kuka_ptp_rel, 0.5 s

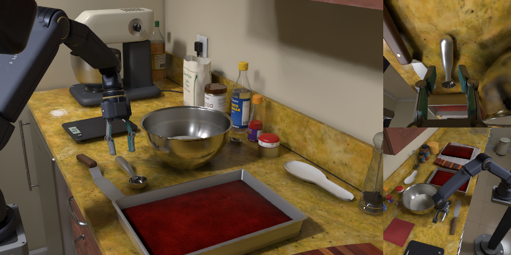R joints -40 46 6 79 -19 70 143, 480 278 61, -1 -33 -94, 100 -1 -1, 42. Camera 151 -779 563, 43 82 -37, 89 -46 1

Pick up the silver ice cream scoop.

PTP_REL {A1 -0.22, A2 0.65, A3 -0.35, A4 -0.03, A5 0.03, A6 -0.59, A7 1.00}
